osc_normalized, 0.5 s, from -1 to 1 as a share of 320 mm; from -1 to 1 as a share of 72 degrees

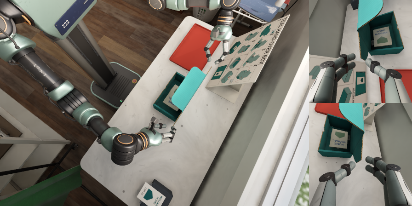R 673 -206 227, 34 59 -73, 92 -6 38, 23, tips 0 -20 145, 12 20 146, -12 19 147. L 703 190 227, 25 -64 -73, -92 8 -39, 23, tips 0 20 145, 12 -20 146, -12 -19 147. Base. Camera 683 -278 853, -18 22 -96, 86 51 -4

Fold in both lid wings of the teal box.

[0.033, 0.015, -0.011, -0.009, 0.158, -0.068, 0.64, 0.000, 0.000, 0.000, 0.000, 0.000, 0.000, 0.000, 0.000, 0.000, 0.030, -0.019, -0.014, 0.028, 0.152, 0.072, 0.64, 0.000, 0.000, 0.000, 0.000, 0.000, 0.000, 0.000, 0.000, 0.000, 0.000, 0.000, 0.000]
